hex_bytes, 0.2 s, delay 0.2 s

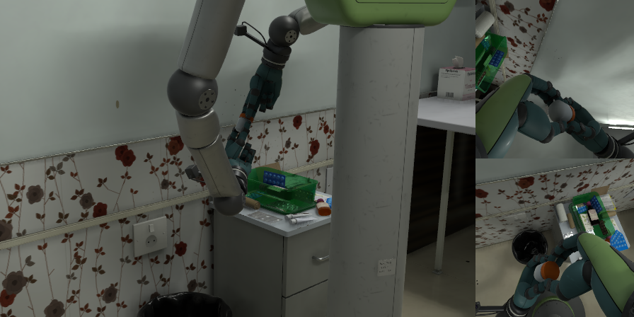R 27 284 1524, -33 83 -44, -5 45 89, 26, tips 13 25 124, 24 67 125, 6 67 125, -10 43 56, -22 42 51. L 19 314 1513, 38 -82 43, 24 -36 -90, 25, tips 15 -24 124, 27 -65 125, 8 -62 125, -10 -43 56, -22 -42 51. Camera 607, 0 25 97, 100 -1 0

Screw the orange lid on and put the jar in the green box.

800800800800800800E168047CE81980281C80280580C800800800800800800800800800800800800800E5B80380C80780080E7F5800800800800800800800800800
